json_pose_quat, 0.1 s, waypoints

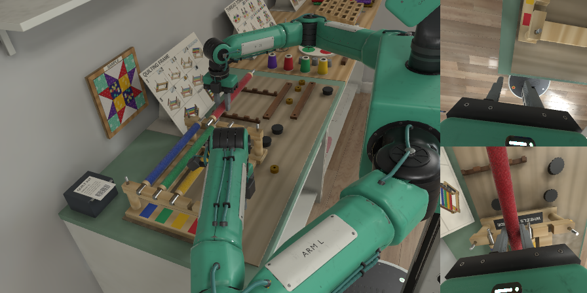R 625 -229 992, 0 0 -100, -100 8 0, 26. L 403 241 1011, 0 0 -100, -11 -99 0, 46. Base. Camera 159 780 1677, 35 -71 -61, -92 -37 -10
{"right": {"position": [0.625, -0.229, 0.992], "rotation": [0.001, -0.679, 0.734, -0.001], "gripper": 0.026}, "left": {"position": [0.403, 0.241, 1.011], "rotation": [0.001, 0.998, -0.056, -0.001], "gripper": 0.046}, "base": [0.000, 0.000, 0.000]}

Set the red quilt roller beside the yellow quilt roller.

{"right": {"position": [0.612, -0.170, 0.992], "rotation": [-0.005, -0.680, 0.733, 0.000], "gripper": 0.000}, "left": {"position": [0.403, 0.240, 1.010]}}
